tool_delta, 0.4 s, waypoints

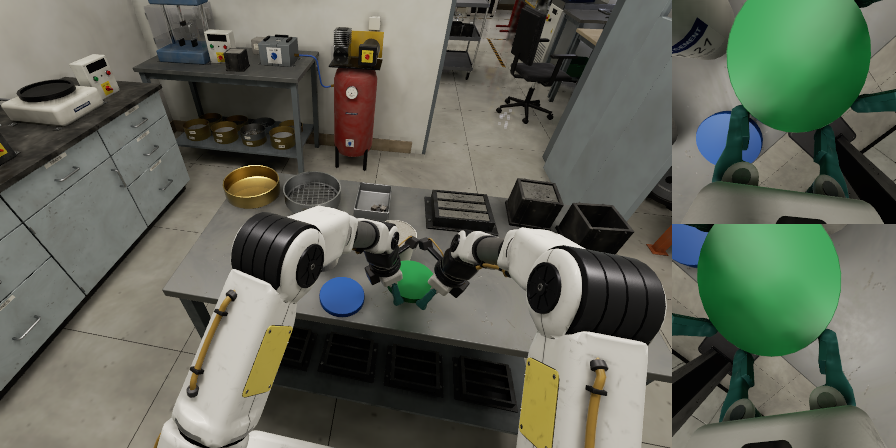R 228 656 472, -18 97 17, 68 0 73, 72. L 130 656 491, 23 97 9, 35 1 -94, 72. Camera 1580, 0 68 74, 100 0 0

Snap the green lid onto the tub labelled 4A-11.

R559486461501511499500 L491469444499510501500
